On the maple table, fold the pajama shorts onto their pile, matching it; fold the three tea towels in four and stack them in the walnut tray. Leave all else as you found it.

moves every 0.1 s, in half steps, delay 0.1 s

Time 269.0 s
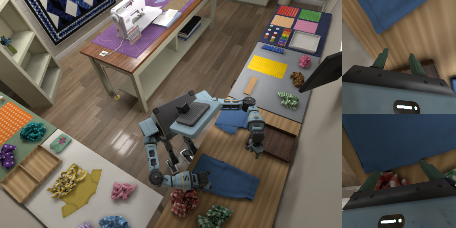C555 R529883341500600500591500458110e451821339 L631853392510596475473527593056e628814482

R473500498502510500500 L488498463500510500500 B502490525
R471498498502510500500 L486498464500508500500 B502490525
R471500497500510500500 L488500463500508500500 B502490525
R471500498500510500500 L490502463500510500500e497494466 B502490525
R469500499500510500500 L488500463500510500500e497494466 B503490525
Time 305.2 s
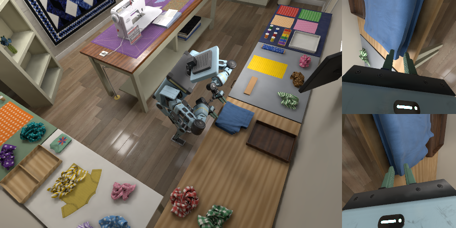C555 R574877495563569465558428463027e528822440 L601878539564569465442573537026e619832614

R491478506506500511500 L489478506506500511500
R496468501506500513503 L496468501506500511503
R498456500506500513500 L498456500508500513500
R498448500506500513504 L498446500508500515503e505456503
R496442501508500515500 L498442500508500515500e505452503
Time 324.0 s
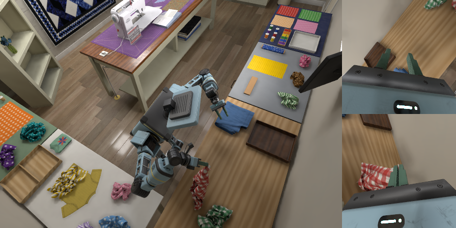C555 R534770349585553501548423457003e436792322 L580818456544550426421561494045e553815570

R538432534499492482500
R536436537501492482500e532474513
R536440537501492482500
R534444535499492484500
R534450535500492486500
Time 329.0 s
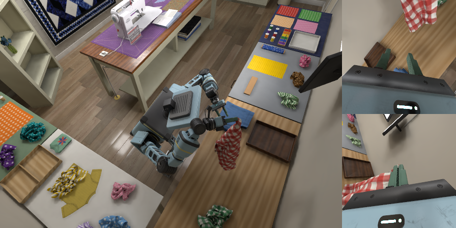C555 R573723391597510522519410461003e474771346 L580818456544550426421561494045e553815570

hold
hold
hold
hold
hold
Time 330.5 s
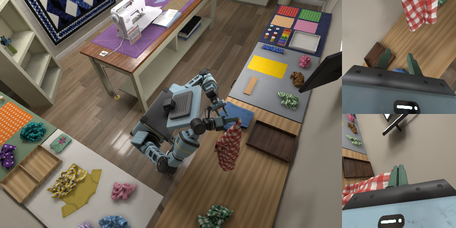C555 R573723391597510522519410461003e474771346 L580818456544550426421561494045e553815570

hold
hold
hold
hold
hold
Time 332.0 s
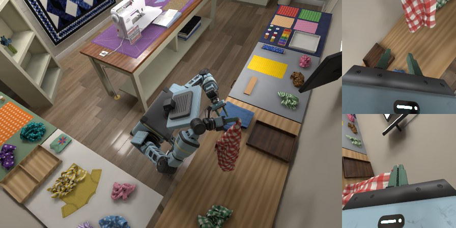C555 R573723391597510522519410461003e474771346 L580818455542549424420559493045e552815570

L499498484482510513500
L499498482482512515500
L497496480480512517500
L499496480477514518500
L499496480475514518500
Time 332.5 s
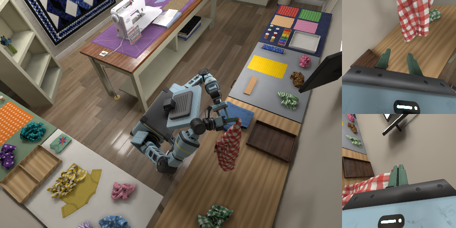C555 R573723391597510522519410461003e474771346 L580817450527539412411546493045e551817571

R500500500 L499494478473514519500
L498494476471516519500
L500494478471516521500
L500492478471516521500
L500492478471516519500
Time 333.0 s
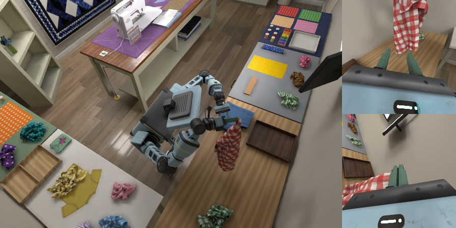C555 R573723391597510522519410461003e474771346 L579816444508518402404527497045e553822570

L500494478473514519500
L499492480473514519500
L499492480472514517500
L499492482474514516500
L499492484476512514500e504584459
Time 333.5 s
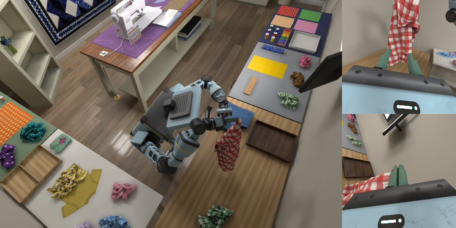C555 R573723391597510522519410461003e474771346 L579814439495495400401512505045e556834564

L500492486478512512500e499586456
L502496489480510511500e495578456
L500496490483508511500e494562460
L501496492487506508500
L501496494491504506500
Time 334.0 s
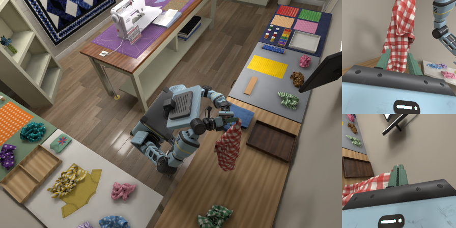C555 R573723391597510522519410461003e474771346 L580812435486473405401501514045e555856551

L499498496492502503500e495526481
L500500498496502503500
hold
hold
hold
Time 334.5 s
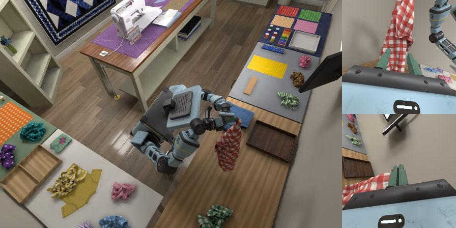C555 R573723391597510522519410461003e474771346 L580812434485469406401500516045e555859549

L500498498500502502500
L501498494499506504500e503512481
L504496487497512509500e505524465
L507496483498516512500e507526452
L509492478497520517500e509524444
L508492474497524521497e510526434
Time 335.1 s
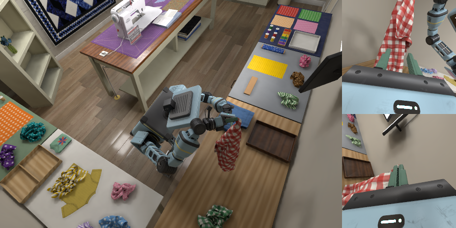C555 R573723391597510522519410461003e474771346 L581811432478466408404493525045e556864539

L509492470496526523500e508528424
L509490470494526523500e506522422
L509488468494526523500e503518418
L509486468494528523500e503512418
L509488468494526523500e500510421
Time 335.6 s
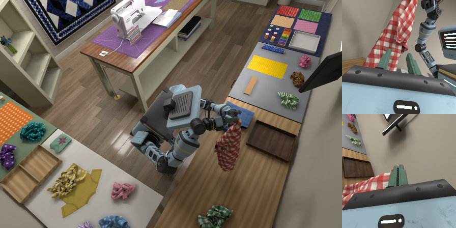C555 R573723391597510522519410461003e474771346 L583808423465456417416475549042e558870518

L507488468491524522497e497506428
L503488471493520517497e498502438
L504488473494516515500e495500444
L500488476496512511500e495500454
L497490478497508507500e494500464
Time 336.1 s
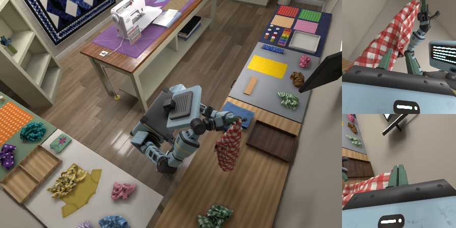C555 R573723391597510522519410461003e474771346 L585805416458444428433466566039e557870501

L495490481499502504500
L491488483
L489488482500500500500
L487486482
L489484480
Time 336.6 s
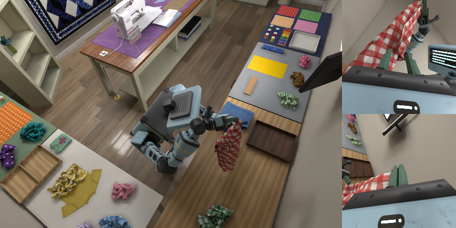C555 R573723391597510522519410461003e474771346 L582802410458443430436465568039e556869496

L489484480
L489484482
L489484482
L489484483
L490486485
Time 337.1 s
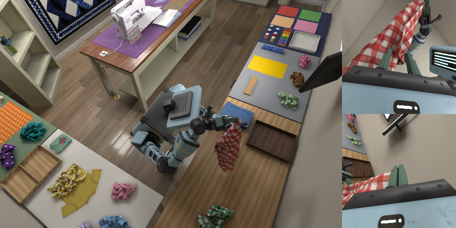C555 R573723391597510522519410461003e474771346 L580798406458443430435465568039e557868493

L492488487
L494490489
L497494492
L497496494
hold
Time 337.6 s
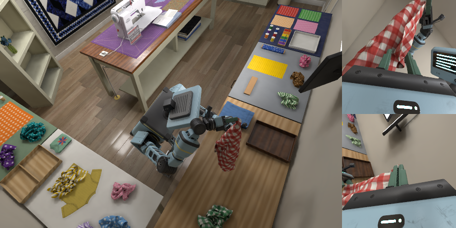C555 R573723391597510522519410461003e474771346 L578795402458443430435465568039e557867490

hold
hold
L500500500500500500492
hold
hold
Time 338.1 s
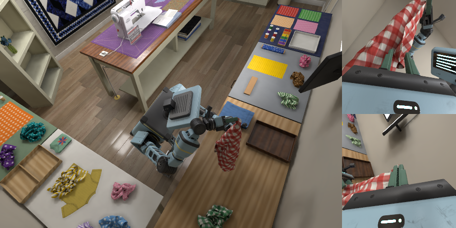C555 R573723391597510522519410461003e474771346 L577795402458443430435465568031e557867490

hold
L500498500500500500487
L498498498
L498498498500500500490
hold
hold
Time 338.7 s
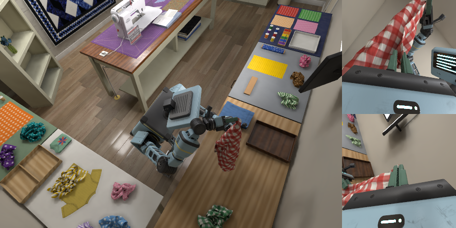C555 R573723391597510522519410461003e474771346 L577794402458443430435465568007e557867490

hold
hold
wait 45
L500500498500500500495
hold
hold
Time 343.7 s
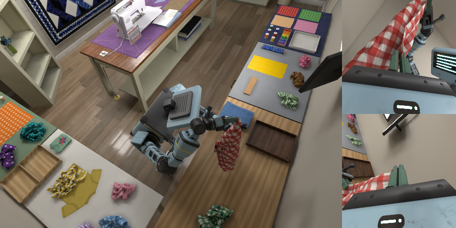C555 R573723391597510522519410461003e474771346 L577794402458443430435465568002e557867490

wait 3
R500502498 L501496504502500500500
R498502498 L503494508506498501500
R497504496 L506488513512498500500
R495506495 L509482519516496499500
R495510493500500502500 L514478522520494499500
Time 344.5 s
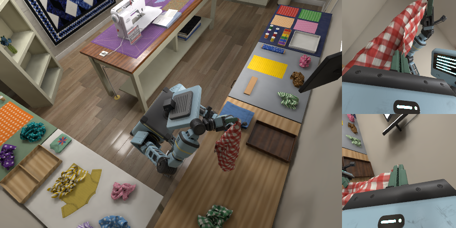C555 R572723391597510522519410461003e473771346 L578793403458446427435461565002e559865493

R494512491 L514474526522494500500
R494514491 L515470530525492502500e537452567
R494514491 L517468532525490504500e536444573
R494516489498500502500 L517466532525488506500
R492518489 L517464532525488506500
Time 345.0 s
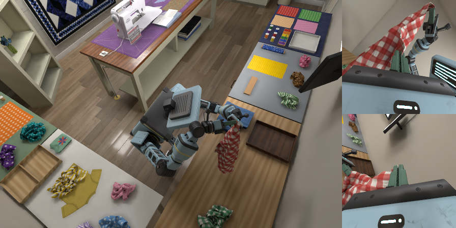C555 R571727388597511522520410461003e471774342 L582785411466464413431447549002e570851512

R492518489 L517462530524486508500
R492516489500500502500 L516462526522486511500
R494518491 L514464522520488511500
R494518491 L511466518518490511500
R494522491498500502500 L508464515514490514500
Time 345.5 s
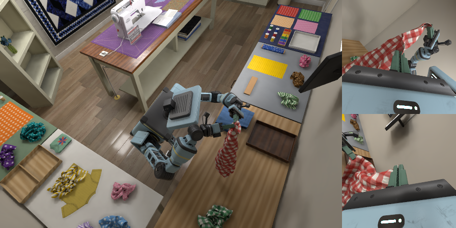C555 R569732385597513522521410461003e469777338 L586775418479481404432432529002e574833526

R493522491 L506462513515490516500
R493526493 L506460511515490518500
R493530491 L506456511515490520500
R493536491500500502500 L507452509513490520500e497434519
R493538491 L507450509514488522500
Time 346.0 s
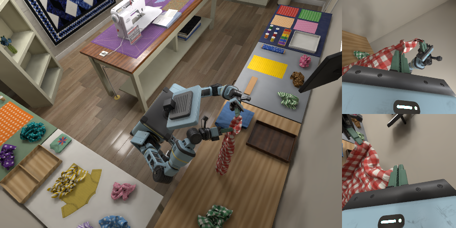C555 R567739383596515522522410462003e466781334 L588764421490492401442419512002e574817532

R493538493 L506450509512488522500
R493540491498500502500 L506452511512488522500
R493538493 L504452510510488523500
R493536493 L503454508507488521500
R493534493500500502500 L503458506507488519500
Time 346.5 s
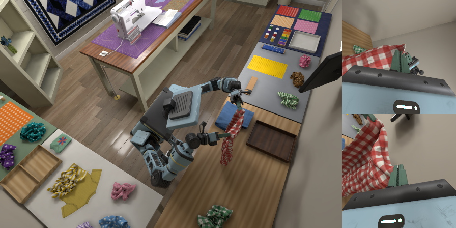C555 R565750381596516522524410462003e462787330 L590751424502501400459409498002e573802533

R493532493 L503462506505490517500
R495528497 L503468506504492515500
R497522496 L503474506502492512500
R498514498 L503480504501494508500
R498510498 L502488502501496506500
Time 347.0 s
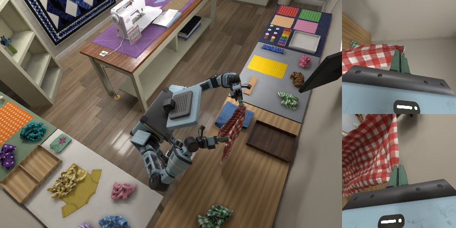C555 R564757379596517522524411462003e460791327 L590742425510506401473404491002e571794531

hold
R500502498
hold
hold
hold
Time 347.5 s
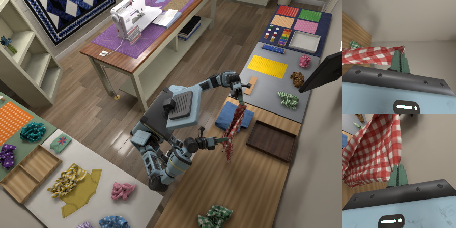C555 R563758379596517522525411462003e459791327 L591741425511507401475404491002e571794531

hold
hold
hold
hold
hold
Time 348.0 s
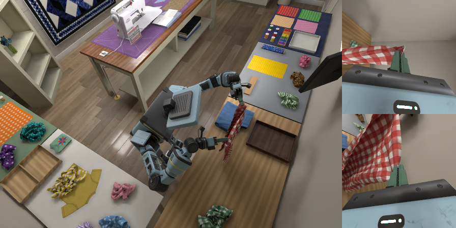C555 R563758379596517522525411462003e459791327 L591741426511507401475404491002e571794531

hold
hold
hold
hold
hold
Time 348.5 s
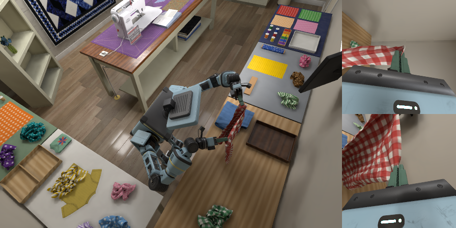C555 R563758379596517522525411462003e459791327 L591741426511507401475404491002e571794531

hold
hold
hold
hold
hold
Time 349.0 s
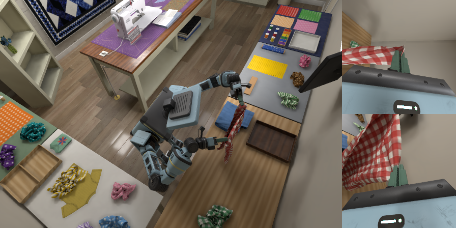C555 R563758379596517522525411462003e459791327 L591741426511507401475404491002e571794531

hold
hold
hold
hold
hold
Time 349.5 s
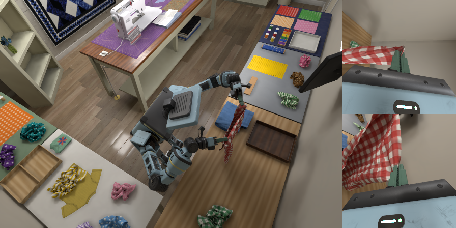C555 R563758379596517522525411462003e459791327 L591741426511507401475404491002e571794531

hold
hold
hold
hold
hold
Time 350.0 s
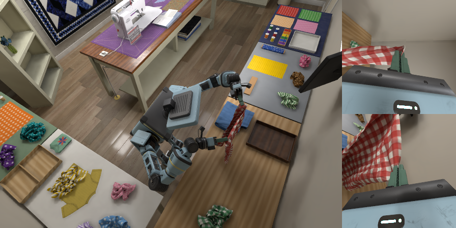C555 R563758379596517522525411462003e459791327 L591741426511507401475404491002e571794531

hold
hold
hold
hold
hold
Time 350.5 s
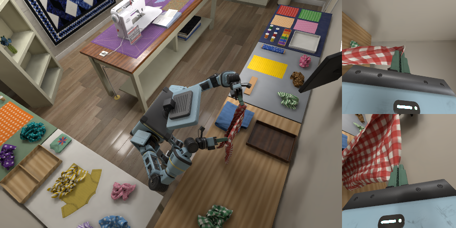C555 R563758379596517522525411462003e459791327 L591741426511507401475404491002e571794531

hold
hold
hold
hold
hold
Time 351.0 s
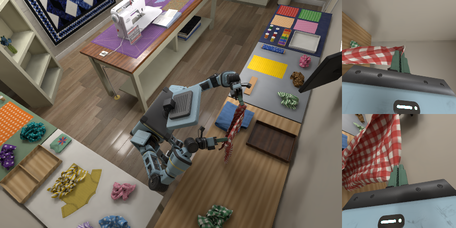C555 R563758379596517522525411462003e459791327 L591741426511507401475404491002e571794531

hold
hold
hold
hold
hold
